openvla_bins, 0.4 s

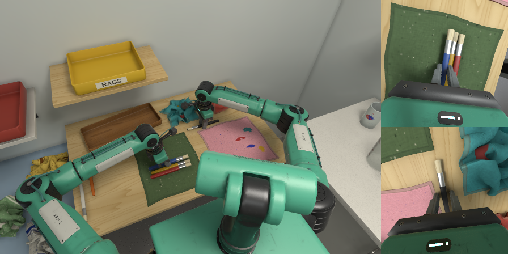R 61 -15 1234, -1 66 75, -38 -69 61, 27. L -99 147 1061, 28 55 79, 39 69 -62, 15. Base. Camera 921, 1 -67 -74

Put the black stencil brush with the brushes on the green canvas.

128 127 128 128 128 128 1 128 128 128 128 128 128 70 128 128 128
